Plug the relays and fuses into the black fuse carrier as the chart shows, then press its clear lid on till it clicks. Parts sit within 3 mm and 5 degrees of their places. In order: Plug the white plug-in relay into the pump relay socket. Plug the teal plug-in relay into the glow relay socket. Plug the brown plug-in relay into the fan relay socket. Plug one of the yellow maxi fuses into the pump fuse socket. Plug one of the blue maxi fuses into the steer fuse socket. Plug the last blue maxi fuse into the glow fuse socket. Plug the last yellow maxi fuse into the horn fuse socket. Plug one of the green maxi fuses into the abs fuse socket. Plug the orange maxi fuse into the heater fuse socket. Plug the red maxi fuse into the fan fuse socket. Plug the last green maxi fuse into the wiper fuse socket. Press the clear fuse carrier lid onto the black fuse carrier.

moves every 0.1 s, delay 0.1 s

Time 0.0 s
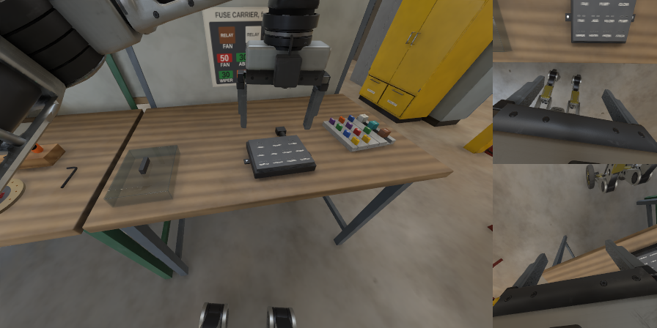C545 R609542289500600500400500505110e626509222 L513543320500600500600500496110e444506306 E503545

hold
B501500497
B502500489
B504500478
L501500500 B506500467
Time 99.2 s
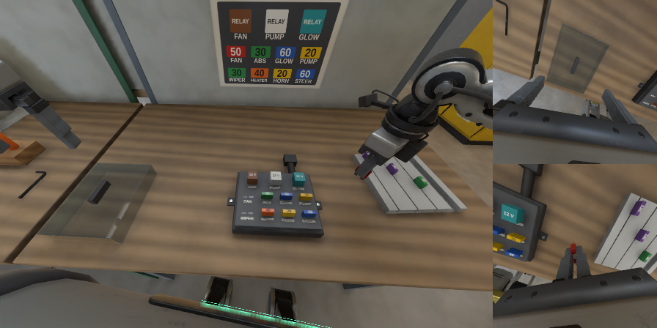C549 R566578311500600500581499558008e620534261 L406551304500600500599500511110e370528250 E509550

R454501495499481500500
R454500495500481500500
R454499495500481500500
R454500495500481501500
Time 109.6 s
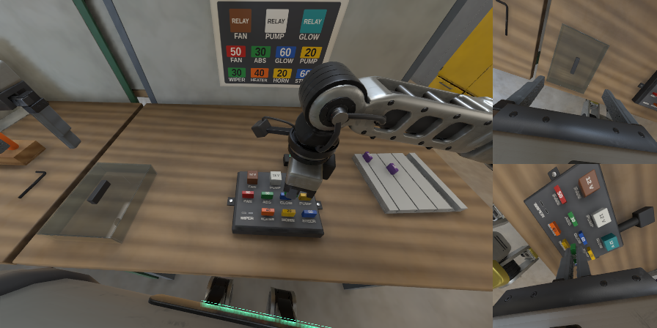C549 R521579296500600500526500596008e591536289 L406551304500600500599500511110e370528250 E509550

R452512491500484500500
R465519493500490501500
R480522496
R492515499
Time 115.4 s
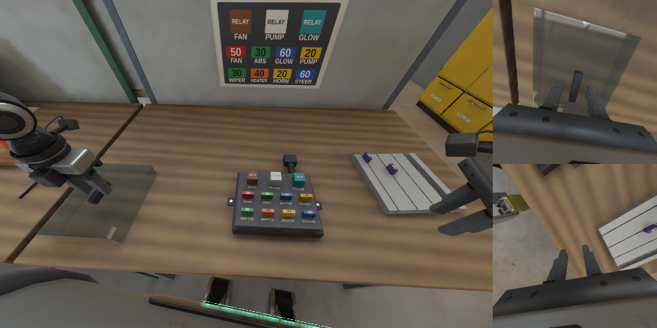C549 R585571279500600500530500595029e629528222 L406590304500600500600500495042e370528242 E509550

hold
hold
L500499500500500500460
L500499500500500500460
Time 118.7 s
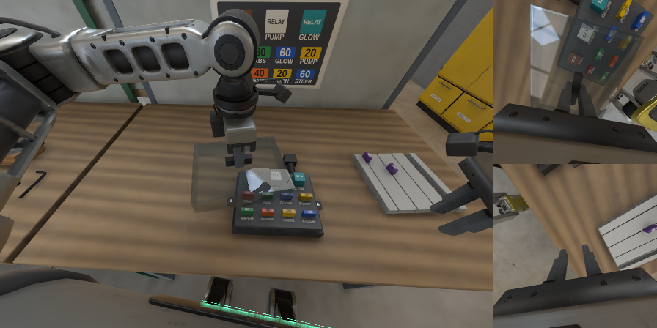C549 R585571279500600500530500595029e629528222 L497569311499600500513500401013e426522314 E509550

L543506485500511499500
L541514484
L527520489e526507501
L511522495501500500500e512506500
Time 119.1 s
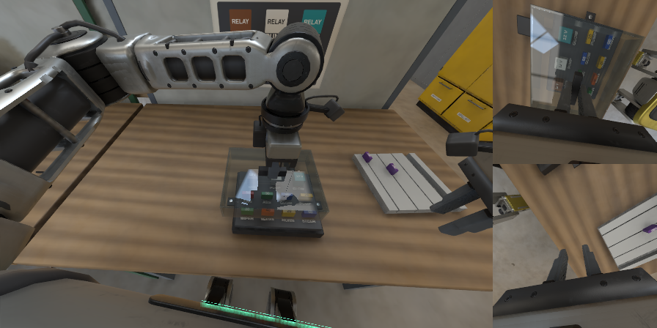C549 R585571279500600500530500595029e629528222 L515572305500600500496500400013e444524317 E509550

L501514499
hold
L500500500
hold
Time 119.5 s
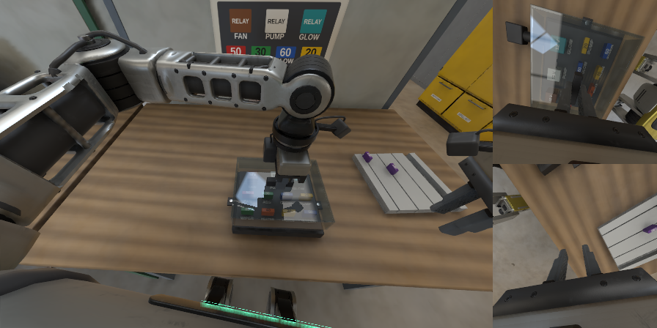C549 R585571279500600500530500595029e629528222 L518578303500600500496500400013e447526317 E509550

L500500500
L500503500
L500507500
L500510500
L500510500
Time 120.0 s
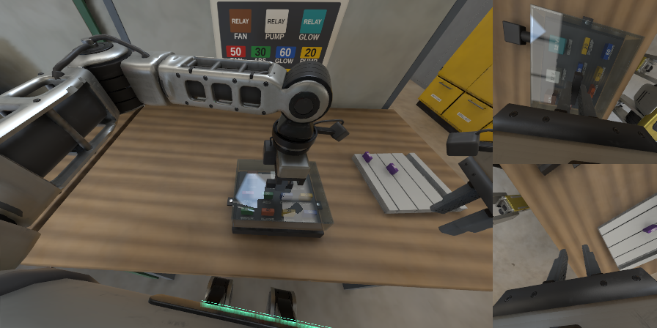C549 R585571279500600500530500595029e629528222 L518581303500600500496500400013e447527317 E509550

hold
hold
hold
L500505500
L500510500
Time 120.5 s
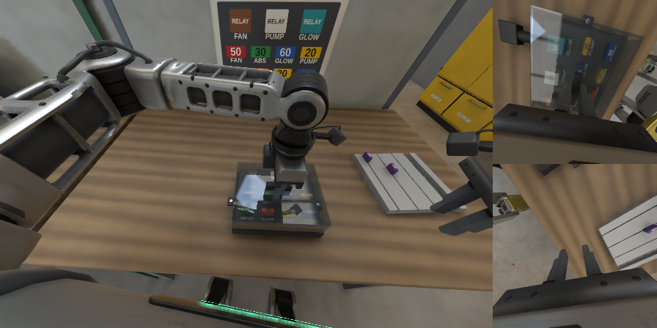C549 R585571279500600500530500595029e629528222 L518583303500600500496500400013e447528317 E509550

L500512500
L500516500500500500500
L500516500
L500514500
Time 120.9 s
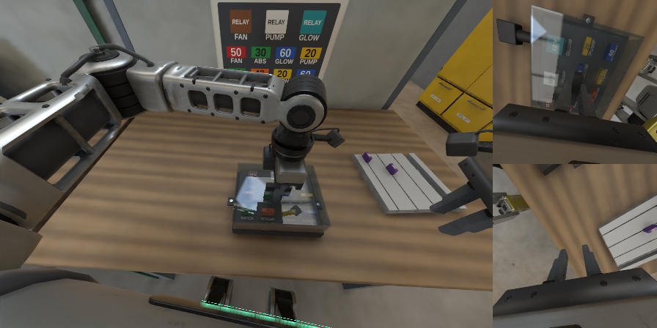C549 R585571279500600501530500595029e629528223 L518584304500600500496500400013e448529317 E509550

L500506500
L500498500
L500496500
L500495500
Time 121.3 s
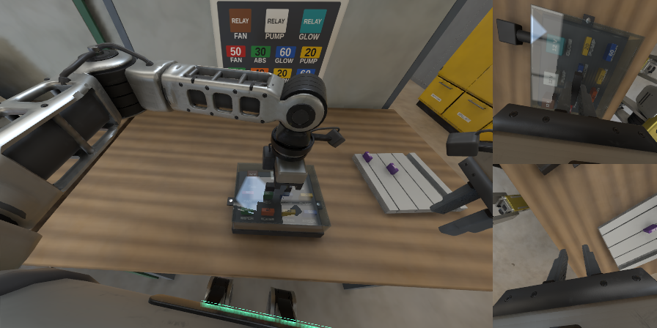C549 R585571279500600500530500595029e629528222 L518584303500600500496500400013e447529317 E509550

hold
hold
L500496500499500500529
hold
hold
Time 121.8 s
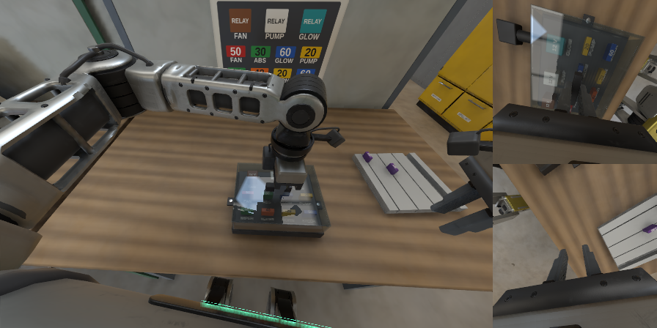C549 R585570279500600500530500595029e629528222 L518583303500600500496500400022e447529317 E509550

hold
L500499499
L500489499
L500476500
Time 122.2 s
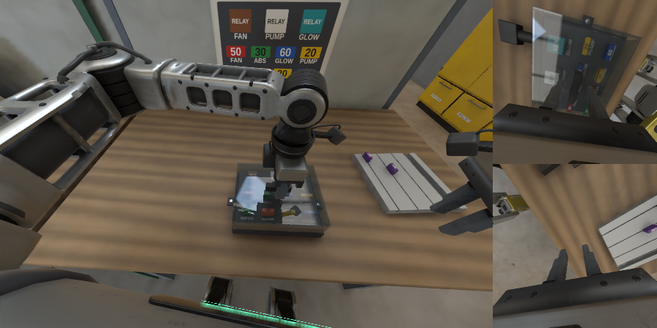C549 R585571279500600500530500595029e629528222 L518582303500600500496500400042e447528317 E509550

L500462500
L500453500
L500451500e501471497
L500454500
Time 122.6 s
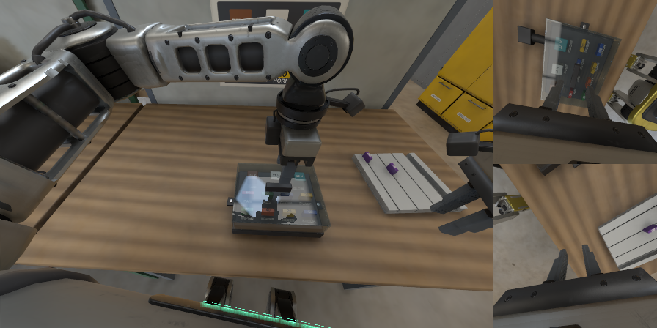C549 R585571279500600500530500595029e629528222 L518565303500600500496500400042e448521317 E509550

L500463500
L500474500e501482496
L500486500e499487497
Le501493498
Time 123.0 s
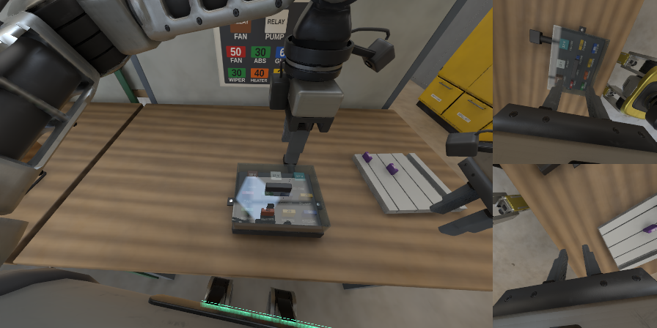C549 R585571279500600500530500595029e629528222 L518551303500600500496500400042e448511315 E509550

hold
hold
hold
hold
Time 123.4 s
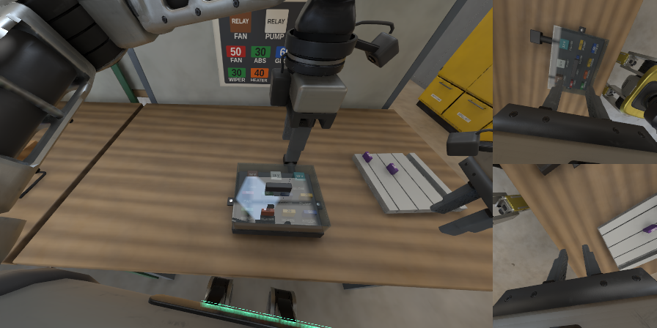C549 R585571279500600500530500595029e629528222 L518550303500600500496500400042e448509314 E509550

hold
hold
hold
hold
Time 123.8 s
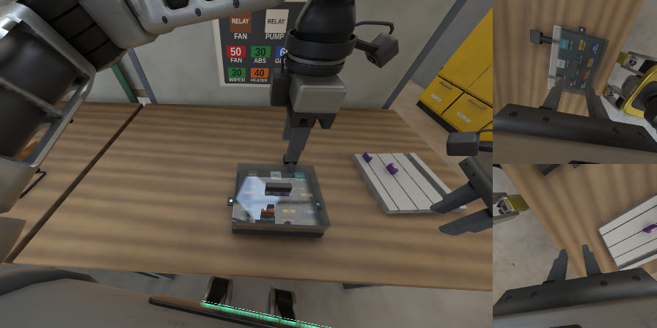C549 R585571279500600500530500595029e629528222 L518550303500600500496500400042e448509314 E509550

hold
hold
hold
hold
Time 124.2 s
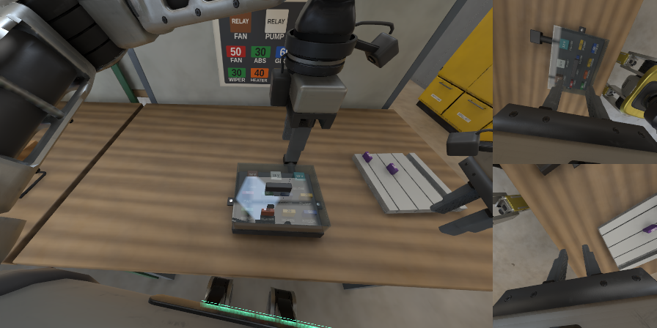C549 R585571279500600500530500595029e629528222 L518550303500600500496500400042e448509314 E509550

done
